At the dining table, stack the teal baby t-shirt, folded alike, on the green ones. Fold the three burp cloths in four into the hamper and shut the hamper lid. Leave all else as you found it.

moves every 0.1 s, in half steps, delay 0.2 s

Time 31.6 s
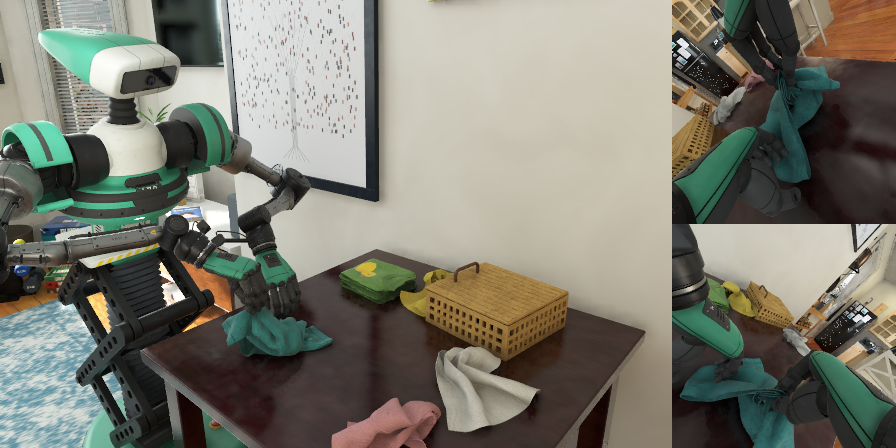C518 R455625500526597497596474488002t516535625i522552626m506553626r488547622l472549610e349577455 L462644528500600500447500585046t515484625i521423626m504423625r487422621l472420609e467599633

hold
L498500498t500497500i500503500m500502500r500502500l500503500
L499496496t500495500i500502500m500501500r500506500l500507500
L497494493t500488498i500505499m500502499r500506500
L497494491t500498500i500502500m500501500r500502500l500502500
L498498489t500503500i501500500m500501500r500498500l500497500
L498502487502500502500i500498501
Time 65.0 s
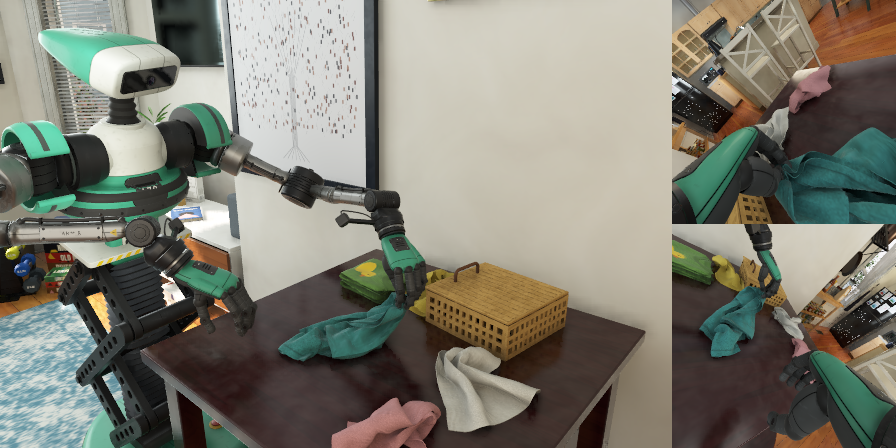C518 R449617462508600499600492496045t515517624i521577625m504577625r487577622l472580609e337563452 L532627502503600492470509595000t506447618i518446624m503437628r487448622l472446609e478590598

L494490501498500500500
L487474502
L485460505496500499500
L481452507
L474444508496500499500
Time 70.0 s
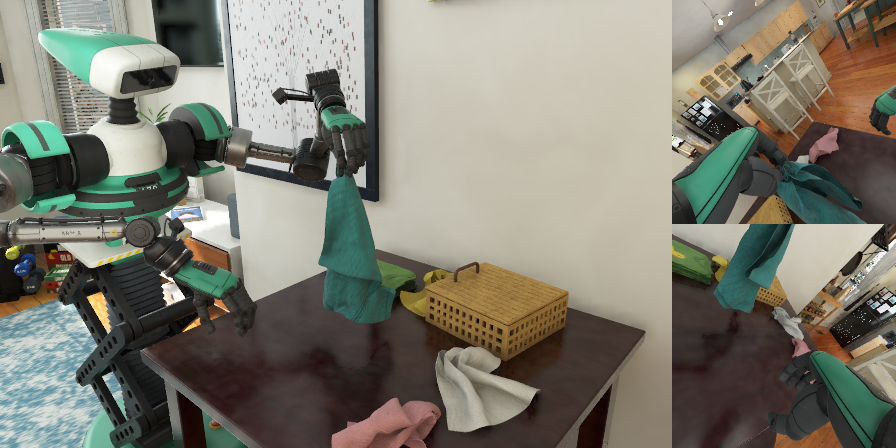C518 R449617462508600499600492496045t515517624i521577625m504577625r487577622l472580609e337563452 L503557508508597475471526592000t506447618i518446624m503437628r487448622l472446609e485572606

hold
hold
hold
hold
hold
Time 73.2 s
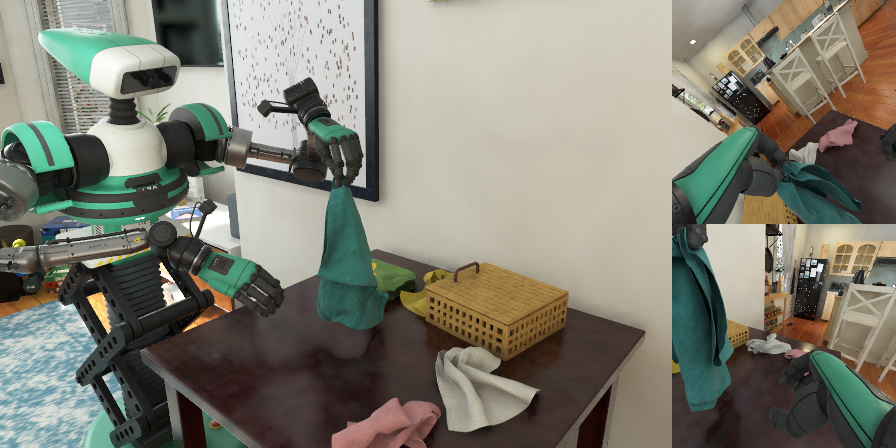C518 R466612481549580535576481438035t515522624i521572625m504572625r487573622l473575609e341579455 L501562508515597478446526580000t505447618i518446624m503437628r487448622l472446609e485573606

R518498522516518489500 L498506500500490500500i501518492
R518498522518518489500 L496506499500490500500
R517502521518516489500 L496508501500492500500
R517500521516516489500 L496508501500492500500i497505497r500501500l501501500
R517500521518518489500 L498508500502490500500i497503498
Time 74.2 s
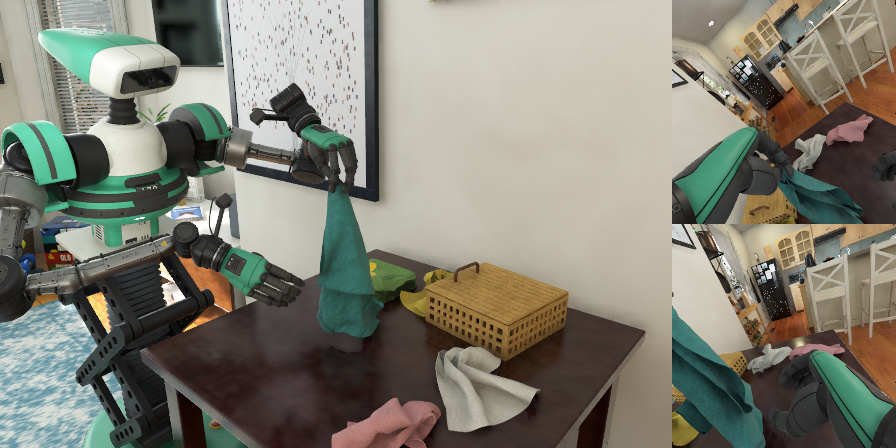C518 R476610491574556537549493413035t515521624i521572625m504572625r487573622l473575609e350598466 L500565507518597482433526569000t506444617i521455621m503436628r487449622l473447609e484574604

R508500512509508494500 L498504502500496500500i497505498
hold
R502502502 L500502500i498507496
Li500509495
hold
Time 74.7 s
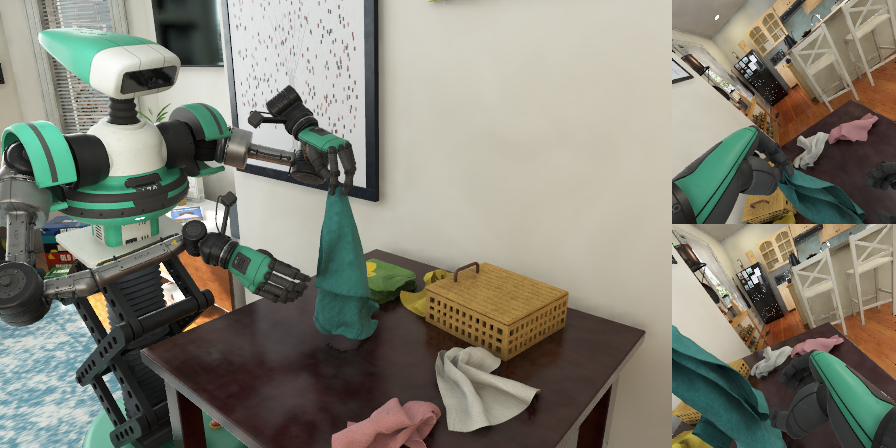C518 R479609495581547534539500408035t515521624i521572625m504572625r487573622l473575609e353602470 L499567507519597482429526565000t505444617i519454622m503436628r487449622l473447609e484574603

Lt514481489
Li499506496
hold
Li498503498
Li499500500
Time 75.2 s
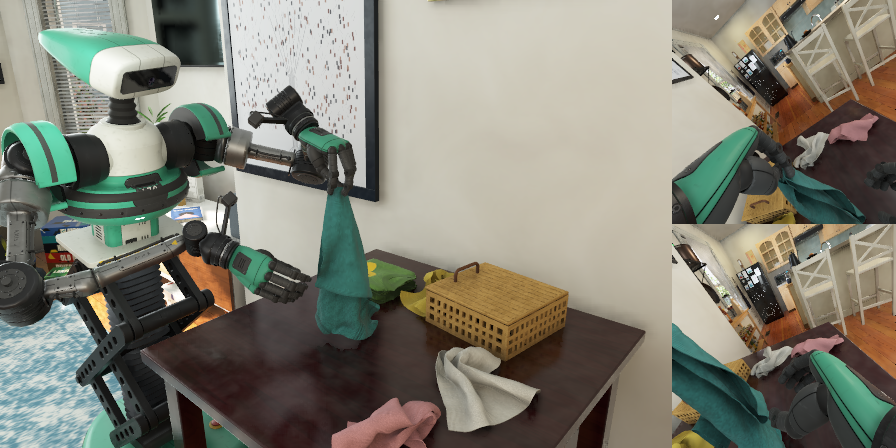C518 R480609495581547534539500408035t515521624i521572625m504572625r487573622l473575609e354602470 L499567507519597482429526565000t506443616i521459619m505436628r487449622l473447609e484574603

Li499502499
Li500505498
hold
Li499503499
Li498500500
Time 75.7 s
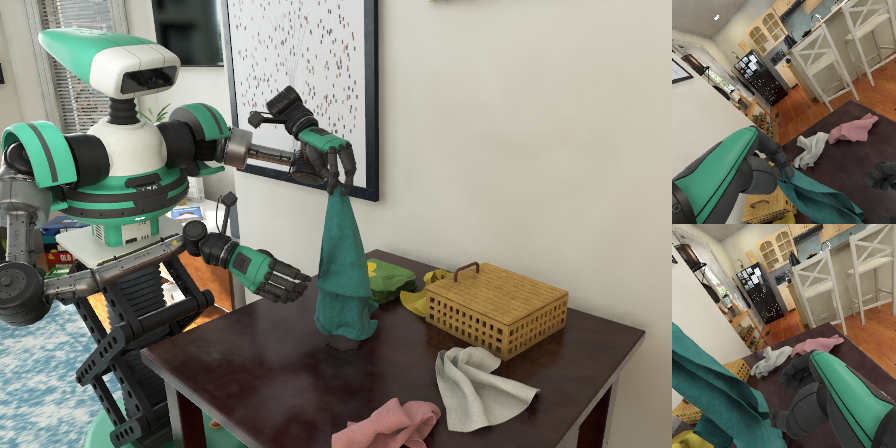C518 R480609495581547534539500408035t515521624i521572625m504572625r487573622l473575609e354602470 L499567507519597482429526565000t506442616i521459619m504435628r487449622l473447609e484574603

Lm500520491
Li499503498
Li500506496
hold
hold
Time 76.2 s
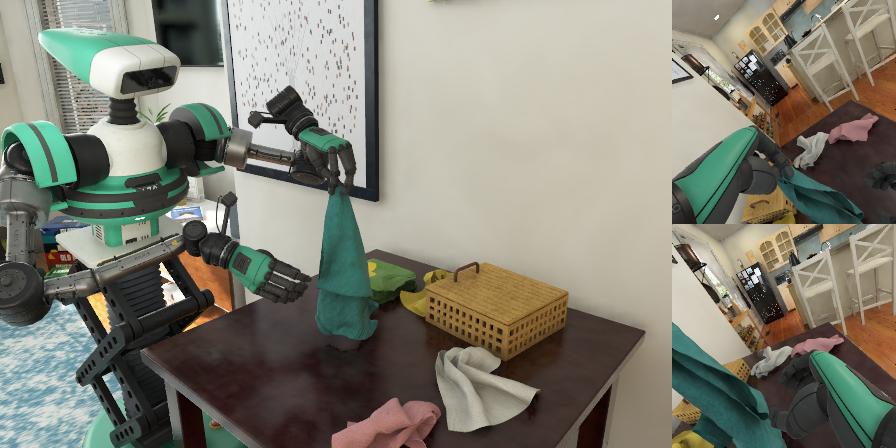C518 R480609495581547534539500408035t515521624i521572625m504572625r487573622l473575609e354602470 L499567507519597482429526565000t505442616i520458620m503435628r487449622l473447609e484574603

hold
hold
R499502506500504500500
R500502510500508500500 Li501507497
R501504514500512500500
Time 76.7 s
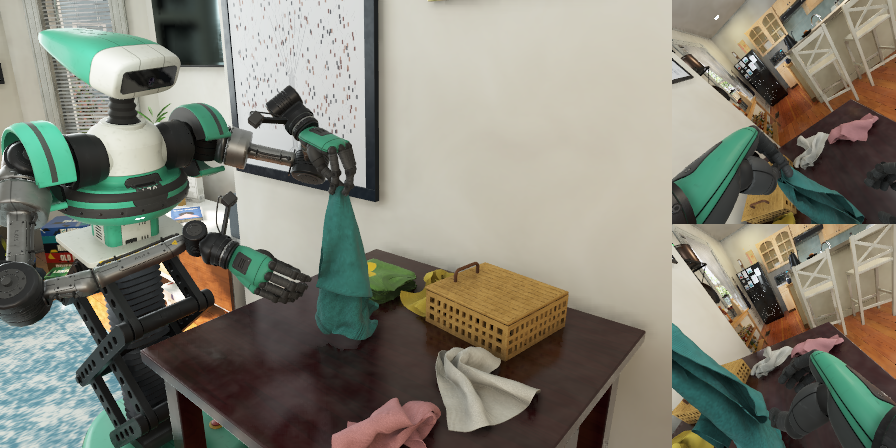C518 R480609495581547534539500408035t515521624i521572625m504572625r487573622l473575609e354602470 L499567507519597482429526565000t504442615i519457620m503436628r487449622l473447609e484574603

R501506518500516500500
R503506519500518500500 Li501507496
R507506519500520500500
R509506518500520500500
R509508518500520500500e534508526
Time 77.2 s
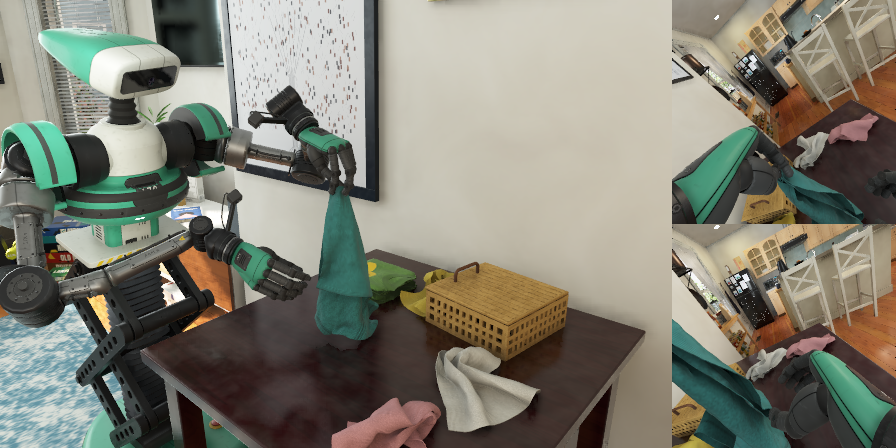C518 R480609499585547524527500404035t515521624i521572625m504572625r487573622l473575609e358607475 L499567507519597482429526565000t504442616i519457620m503436628r487449622l473447609e484574603

R509508516500518498500
R512508514498514500500
R514510511
R517512509500502500500
R519514505
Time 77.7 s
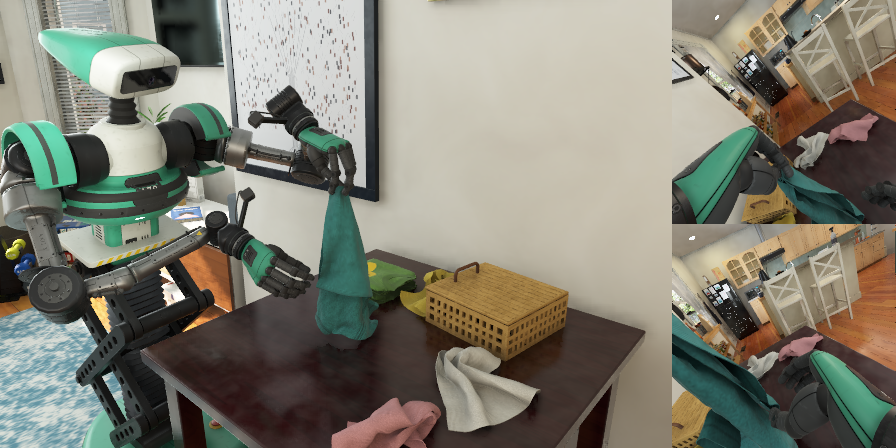C518 R483611503588547509511500401035t515521624i521572625m504572625r487573622l473575609e366610483 L499567507519597482429526565000t504442616i519457620m503436628r487449622l473447609e484574603

R522514502
R522512500
R520512500
R517512497
R514510499
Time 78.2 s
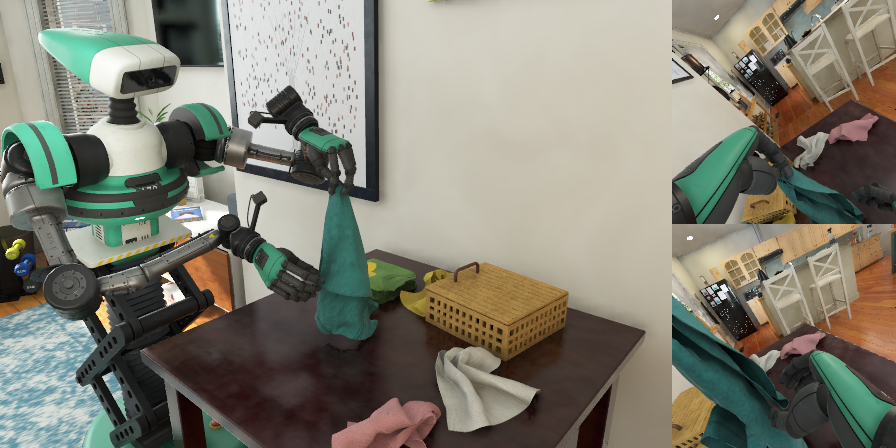C518 R488614504588547509510500400035t515521624i521572625m504572625r487573622l473575609e370610486 L499567507519597482429526565000t504442616i519457620m503436628r487449622l473447609e484574603

hold
hold
hold
hold
R500502500
hold
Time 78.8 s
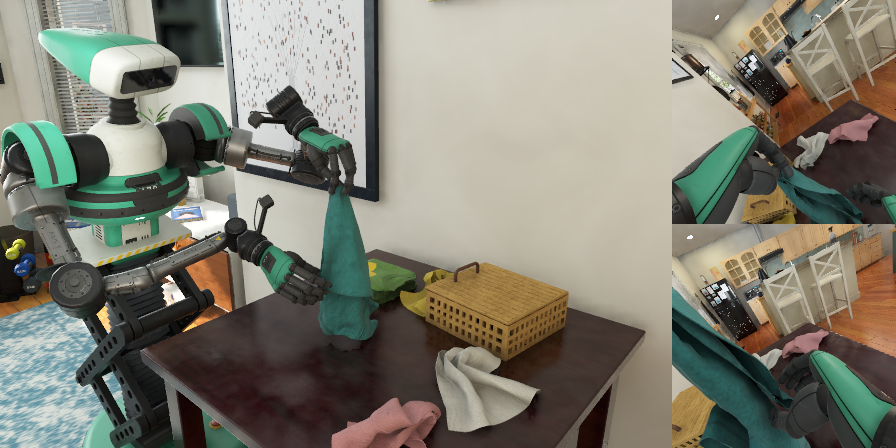C518 R491616503588547509510500400035t515521624i521572625m504572625r487573622l473575609e372610487 L499567507519597482429526565000t504442616i519457620m503436628r487449622l473447609e484574603

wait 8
Rr500499500
Rt500501500r500495500l500495500
Rt500506500i500497500m500498500r500494500l500494500
Rt500501500i500499500m500499500r500498500l500497500
R500500500t500506499i500497499m500498499r500497500l500497500
Rt500501500i500498500m500497500r500501500l500501500
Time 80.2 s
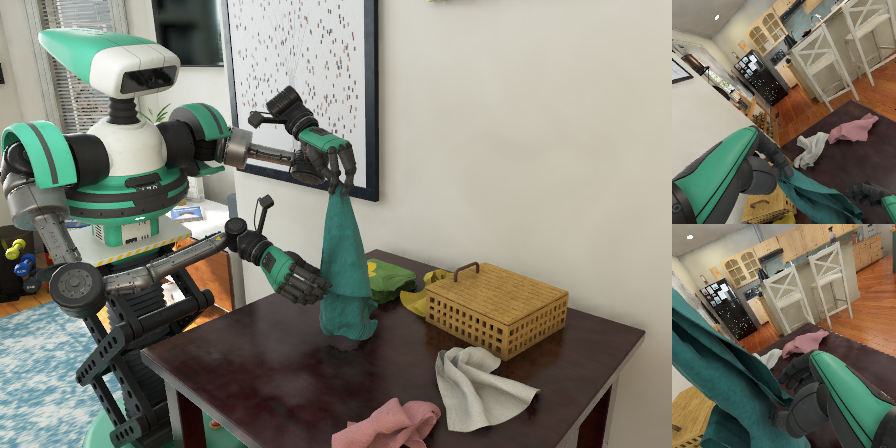C518 R491616503588547509510500400033t515523624i521571625m504572625r487569622l473571609e372610487 L499567507519597482429526565000t504442616i519457620m503436628r487449622l473447609e484574603

R502500500t500502500i500499500m500499500r500498500l500498500
Rt500505499i500497500m500499500r500498500l500498500
R502500500t500502500i500497500m500496500r500498500l500498500
Rt500502501i500497501r500498500l500498500
R502500500t500501501i500497500m500496500r500498500l500498500
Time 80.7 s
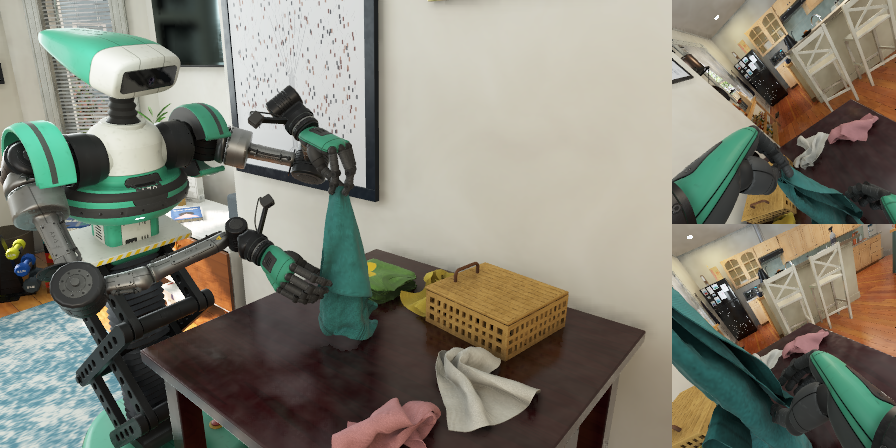C518 R492615503588547509510500400027t515527624i521569625m504569625r487567622l472569609e373610487 L499567507519597482429526565000t504442616i519457620m503436628r487449622l473447609e484574603

R502500500t500503500i500495500m500495500r500497500l500496500
R502498500i500498499m500499500r500495500l500495500
Rt500507498i500496499m500499499r500495500l500495500
R500500500t501512496i500494498m500498499r500496500
R502500500t501512496i500494498m500497499l500498500
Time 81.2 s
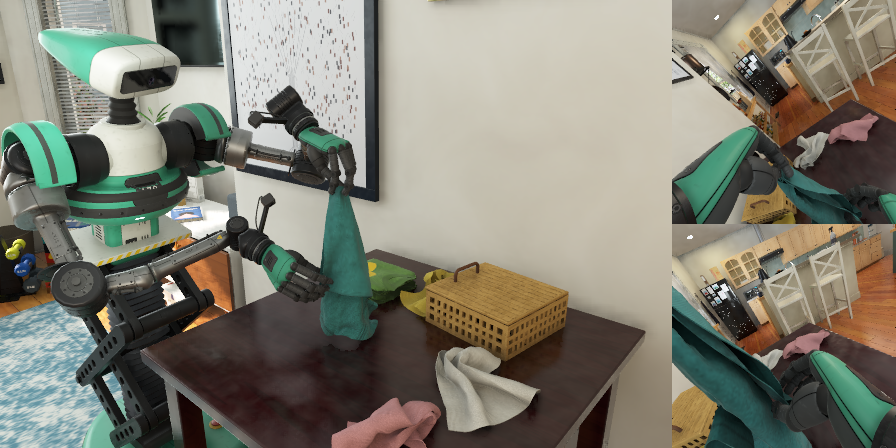C518 R492615503588547509510500400016t515531624i521562625m504563625r487562622l472564609e373609488 L499567507519597482429526565000t504442616i519457620m503436628r487449622l473447609e484574603

Rt501507498i500496499
R500500500
R500500500t500502500i500498500m500499500r500499500l500499500
Rt500503500i500497500
Rt500503499m500498500r500498500l500498500
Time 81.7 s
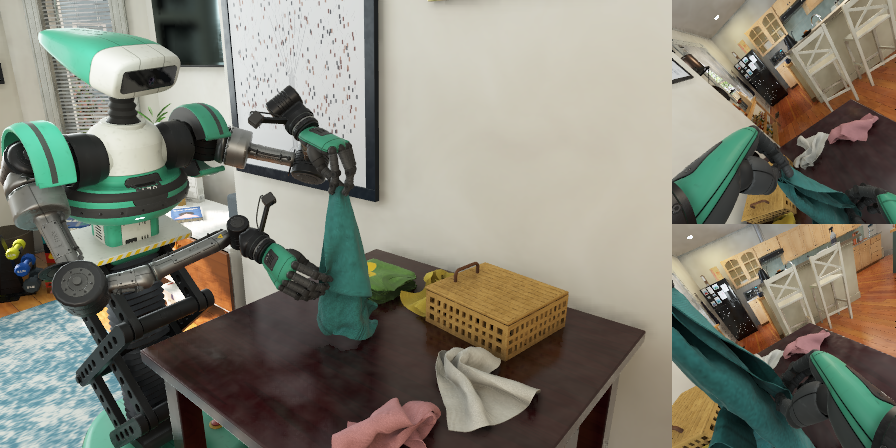C518 R493614504588547509510500400001t516542621i521557623m504560624r487558622l472560609e374609488 L499567507519597482429526565000t504442616i519457620m503436628r487449622l473447609e484574603

Rt500504499i500496499m500498500r500498500
Rm500498500r500498500l500498500
Rt500505499i500496499m500498500
Ri499495499r500499500
Rt500505498r500498500l501499500
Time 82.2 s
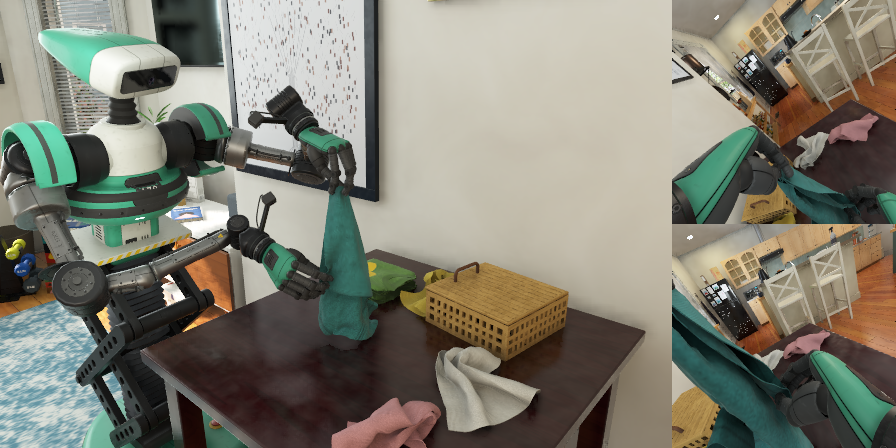C518 R493614503588547509510500400000t516542621i521556624m504558624r487556622l472558609e374609488 L499567507519597482429526565000t504442616i519457620m503436628r487449622l473447609e484574603

Rt500506498i499494498m500498500l501498500
Ri500494498r500498500
Rm500498499
Rt501507498m500498499l500499500
hold
Ri500493498
Rm500498500r500499500l500499500
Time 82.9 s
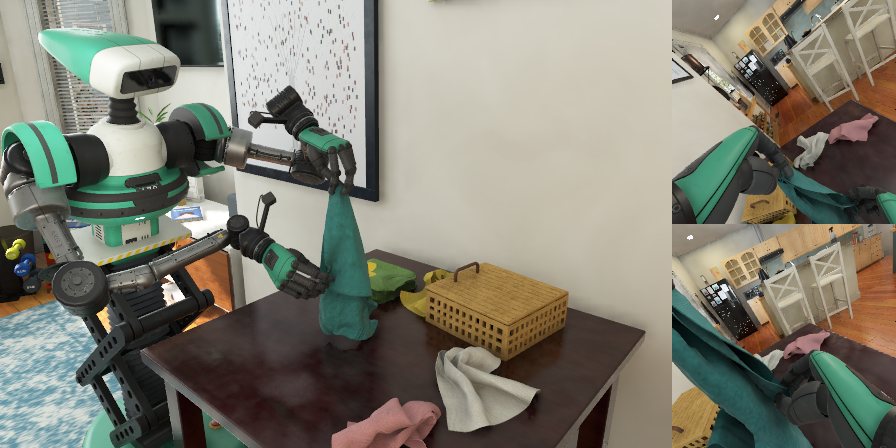C518 R493614503588547509510500400000t516543622i521556625m504556624r487553622l473555609e374609488 L499567507519597482429526565000t504442616i519457620m503436628r487449622l473447609e484574603

Rt500507497
Rt500508497r500499500l500499500
R498500500i499492497r500499500
R493496493499496504500e497490483 L498500502500502500500
R487490483499492508500e489486472 L497500504502504500500
R480482476496488509500e482484464 L497498504502506500500
R474476473496486511500e477480457 L497498506502508500500
